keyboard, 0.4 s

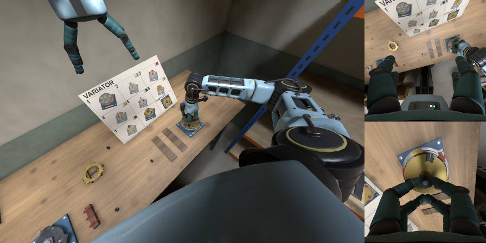R 31 530 375, -7 100 -3, 43 0 -90, 19, tips 19 -17 130, 19 19 131, -19 5 127, -19 -5 127. L -188 165 302, 0 100 0, 89 0 45, 112, tips 19 66 131, 19 -66 131, -19 -66 131, -19 66 131. Base. Camera 619, 0 83 55, 100 0 0

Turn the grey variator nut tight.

R> a1 w5 e16 x15
